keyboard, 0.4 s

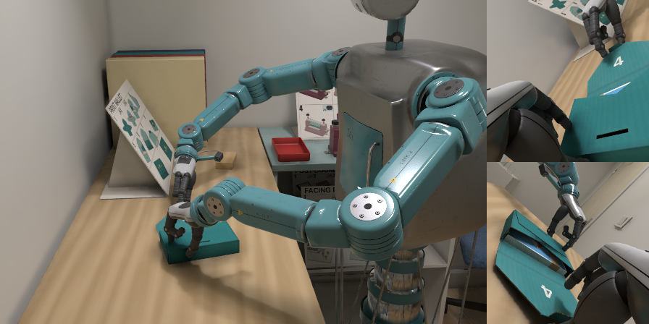R -159 560 1218, -6 90 -44, -11 -44 -89, 33, tips 15 14 124, 15 80 125, 7 44 74. L -141 553 1001, -21 96 18, 73 28 -63, 28, tips 15 -17 125, 15 -76 125, 6 -43 74. Base. Camera 590, 0 34 94, 100 0 0

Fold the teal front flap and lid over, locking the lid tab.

R> d7 s18 L> x1 thumb 0 1 -1
